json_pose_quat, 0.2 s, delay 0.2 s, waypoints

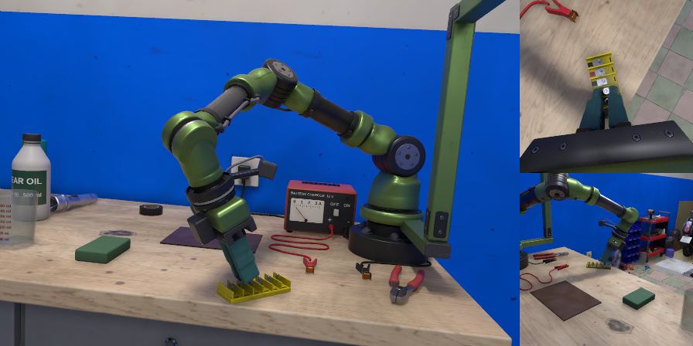R 271 315 940, -36 -28 -89, -61 79 0, 12. Camera 192 920 1157, 11 -99 -11, -99 -12 7
{"arm": {"position": [0.271, 0.315, 0.940], "rotation": [0.222, 0.316, -0.920, 0.076], "gripper": 0.012}}

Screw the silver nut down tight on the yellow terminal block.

{"arm": {"position": [0.276, 0.315, 0.940], "rotation": [0.179, 0.679, -0.689, 0.180]}}
